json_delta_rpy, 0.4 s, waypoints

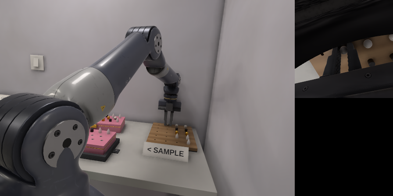R 691 75 891, 0 0 -100, 40 -92 0, 15. Base. Camera -51 -260 1174, 83 52 -19, 54 -84 6

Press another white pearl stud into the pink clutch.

{"arm": {"position": {"x": 0.1, "y": 0.3, "z": 10.0}, "grip": 0.00}, "base": {"forward": 0.2, "left": 0.0, "turn_left": 0.0}}
